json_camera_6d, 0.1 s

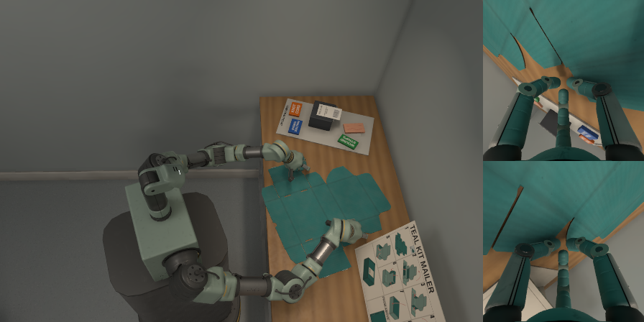R 485 297 1599, 53 19 83, 67 -68 -28, 12, tips 0 -14 146, 12 7 146, -12 7 146. L 291 26 1786, 58 29 76, -75 56 36, 12, tips 0 14 147, 12 -7 147, -12 -7 147. Base. Camera 2356, 0 -57 -82
{"right": {"position": [0.485, 0.297, 1.599], "rotation": [-0.514, -0.704, 0.490, 0.675, -0.684, -0.276], "gripper": 0.012, "thumb": [0.000, -0.014, 0.146], "index": [0.012, 0.007, 0.146], "middle": [-0.012, 0.007, 0.146]}, "left": {"position": [0.291, 0.026, 1.786], "rotation": [0.327, 0.776, -0.539, -0.746, 0.562, 0.357], "gripper": 0.012, "thumb": [0.000, 0.014, 0.147], "index": [0.012, -0.007, 0.147], "middle": [-0.012, -0.007, 0.147]}, "base": [0.000, 0.000, 0.000]}

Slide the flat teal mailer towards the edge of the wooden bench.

{"right": {"position": [0.458, 0.304, 1.594], "rotation": [-0.468, -0.725, 0.505, 0.696, -0.655, -0.295], "gripper": 0.012, "thumb": [0.000, -0.014, 0.147], "index": [0.012, 0.007, 0.146], "middle": [-0.012, 0.007, 0.146]}, "left": {"position": [0.282, 0.026, 1.787], "rotation": [0.277, 0.789, -0.549, -0.759, 0.530, 0.378], "gripper": 0.013, "thumb": [0.000, 0.016, 0.148], "index": [0.012, -0.006, 0.147], "middle": [-0.012, -0.006, 0.147]}, "base": [0.000, 0.000, 0.000]}
